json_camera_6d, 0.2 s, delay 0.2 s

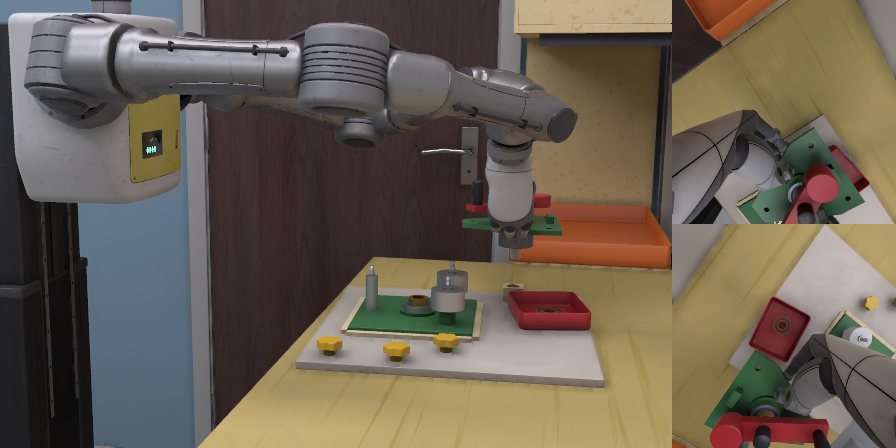R 289 2 1477, 17 37 91, -11 93 -36, 0, tips 18 44 133, 17 64 136, 7 49 68, -11 47 60. L 306 -14 1571, -12 67 -73, -7 -74 -66, 5, tips 17 -43 133, 26 -64 136, 6 -64 136, -11 -46 61. Base. Camera 411, 0 -98 -18
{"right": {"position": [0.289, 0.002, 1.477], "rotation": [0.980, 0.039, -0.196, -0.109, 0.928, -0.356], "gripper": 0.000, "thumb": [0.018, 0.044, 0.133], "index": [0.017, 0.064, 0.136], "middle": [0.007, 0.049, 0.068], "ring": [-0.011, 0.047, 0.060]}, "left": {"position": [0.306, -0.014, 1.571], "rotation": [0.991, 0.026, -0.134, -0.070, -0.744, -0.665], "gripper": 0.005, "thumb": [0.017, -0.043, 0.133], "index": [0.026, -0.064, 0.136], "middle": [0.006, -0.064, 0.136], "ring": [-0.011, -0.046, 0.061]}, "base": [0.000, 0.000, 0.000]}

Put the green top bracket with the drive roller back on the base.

{"right": {"position": [0.287, -0.001, 1.474], "rotation": [0.980, 0.038, -0.197, -0.109, 0.926, -0.362], "gripper": 0.000, "thumb": [0.017, 0.053, 0.129], "index": [0.021, 0.044, 0.128], "middle": [0.007, 0.048, 0.068], "ring": [-0.011, 0.046, 0.060]}, "left": {"position": [0.304, -0.018, 1.571], "rotation": [0.991, 0.025, -0.134, -0.072, -0.740, -0.668], "gripper": 0.000, "thumb": [0.016, -0.054, 0.130], "index": [0.023, -0.052, 0.132], "middle": [0.006, -0.051, 0.130], "ring": [-0.011, -0.045, 0.061]}, "base": [0.000, 0.000, 0.000]}
